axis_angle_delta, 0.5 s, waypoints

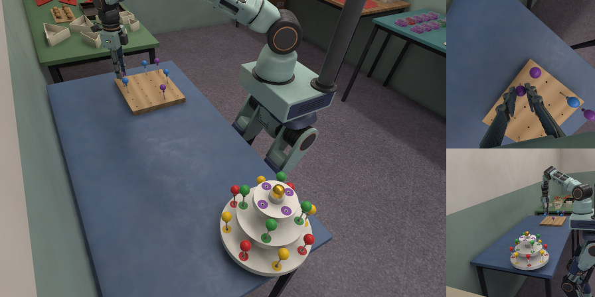R 454 -463 93, 0 0 -100, -60 -80 0, 25. Base. Camera 648 637 701, -40 -59 -70, -86 51 7

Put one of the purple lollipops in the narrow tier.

position: 0.0 0.1 3.5; rotation: -0.32 -0.87 0.38 0.1; gripper: 2.1
base: 0.0 0.0 0.0
